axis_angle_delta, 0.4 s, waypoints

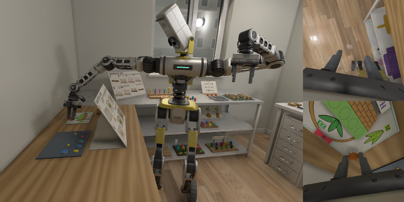R 203 -736 37, 31 -5 -95, 14 99 0, 28. L 346 269 384, 34 -6 -94, -17 -99 0, 60. Base. Camera 1162 -45 495, -95 -13 -29, -15 99 4

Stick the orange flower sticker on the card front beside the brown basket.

right position: 0.1 -0.1 -1.5; rotation: 0.01 0.01 1.00 6.9; gripper: 2.5
left position: 0.0 0.0 0.0
base: 0.0 0.0 0.0
